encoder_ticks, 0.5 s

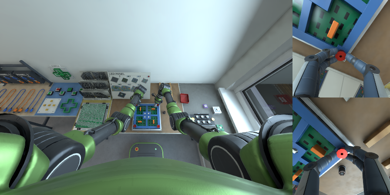R joints -7 24 53 29 -105 48, 538 -115 903, 0 -1 -100, 76 -64 1, 18, tips 0 -18 145, 12 17 146, -12 16 146. L joints -20 25 52 -28 -104 -47, 542 105 904, 0 -1 -100, -39 92 -1, 17, tips 0 18 144, 12 -16 146, -12 -16 146. Torso joints 827. Base. Head 0 60. Camera 102 0 1815, 50 0 -87, 0 -100 0
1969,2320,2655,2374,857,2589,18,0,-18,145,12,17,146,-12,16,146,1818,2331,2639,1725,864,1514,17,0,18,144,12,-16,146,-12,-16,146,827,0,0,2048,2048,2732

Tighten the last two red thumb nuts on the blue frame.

1985,2148,2898,2473,1298,3300,3,0,-4,140,12,8,143,-12,7,143,1801,2156,2888,1618,1296,805,2,0,5,139,12,-7,143,-12,-7,143,826,0,0,2048,2047,2732
